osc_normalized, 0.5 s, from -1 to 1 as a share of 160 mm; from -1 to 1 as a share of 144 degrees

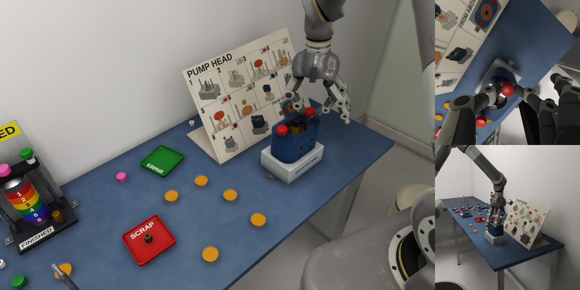R 558 -140 173, -2 -2 -100, -65 -76 3, 21, tips 0 -23 175, 30 95 176, 0 21 177, -30 95 176. Base. Camera -13 329 703, 70 -23 -68, -37 -92 -7

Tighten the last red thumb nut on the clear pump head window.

[0.002, 0.004, 0.002, -0.002, -0.002, -0.090, 0.63, 0.000, -0.120, 0.040, 0.000, 0.000, 0.000, 0.000, 0.164, 0.059, 0.000, 0.000, 0.000, 0.000, 0.000, 0.000]
